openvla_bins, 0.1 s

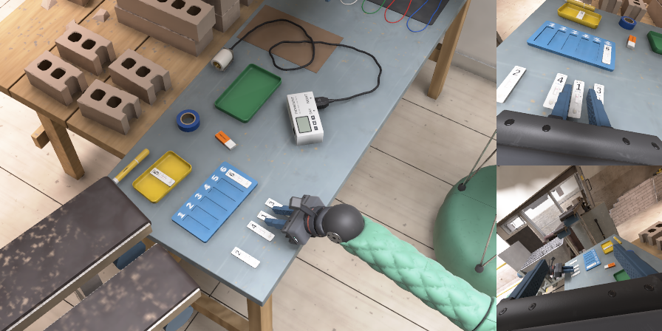R 146 -419 1604, -63 69 -35, -71 -33 61, 110. L 62 121 1595, -69 -3 72, 51 -72 47, 27. Camera 1424, -3 -55 -83

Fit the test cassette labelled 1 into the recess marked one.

128 128 128 128 128 128 255 128 129 130 129 127 129 62
